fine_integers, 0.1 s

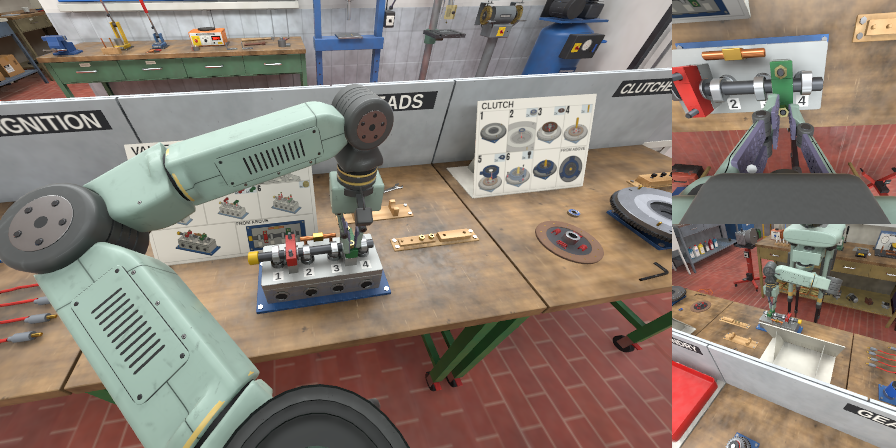R 580 -107 159, 0 1 -100, -7 -100 -1, 11. Base. Head -10 44. Camera 237 -14 544, 71 -12 -69, -17 -98 0
57953,-10686,15881,-31331,1041,-12,1132,0,0,0,-1739,7680

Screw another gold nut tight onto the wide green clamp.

57945,-10734,15781,-29943,9296,-41,8,8,-3,-1,-1721,7671
